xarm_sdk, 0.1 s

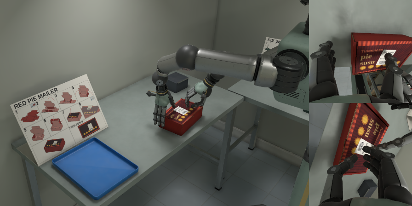R 542 -3 120, 46 23 -86, 74 43 51, 13, tips 0 -16 145, 23 14 146, 0 15 147, -23 13 146. L 618 115 90, -7 -23 -97, 1 -97 23, 126, tips 0 73 146, 23 -74 147, 0 -74 147, -23 -74 147. Base. Camera -133 1375 1051, 47 -71 -52, -83 -56 2
right.set_servo_cartesian([541.9, -2.7, 119.8, 149.2, 1.7, 119.1])
right.set_gripper_position(88)
right.move_thumb(0.0, -16.2, 144.9)
right.move_index(23.0, 14.1, 146.3)
right.move_middle(0.0, 14.5, 147.1)
right.move_ring(-23.0, 13.5, 146.2)
left.set_servo_cartesian([618.1, 115.1, 89.5, 166.6, 3.9, 0.0])
left.set_gripper_position(850)
left.move_thumb(0.0, 73.3, 145.8)
left.move_index(23.0, -74.3, 146.6)
left.move_middle(0.0, -74.1, 146.8)
left.move_ring(-23.0, -74.2, 146.9)
base.move(0.0, 0.0, 0.0)

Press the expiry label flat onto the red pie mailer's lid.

right.set_servo_cartesian([554.3, -1.3, 118.7, 158.8, 1.9, 120.6])
right.move_thumb(0.0, -16.3, 144.4)
right.move_index(23.0, 14.2, 146.3)
right.move_middle(0.0, 14.5, 147.4)
right.move_ring(-23.0, 13.1, 146.3)
left.set_servo_cartesian([622.5, 133.6, 96.9, 171.3, 3.8, 0.0])
left.move_thumb(0.0, 75.4, 145.0)
left.move_index(23.0, -73.6, 146.8)
left.move_middle(0.0, -74.0, 146.9)
left.move_ring(-23.0, -73.5, 146.8)
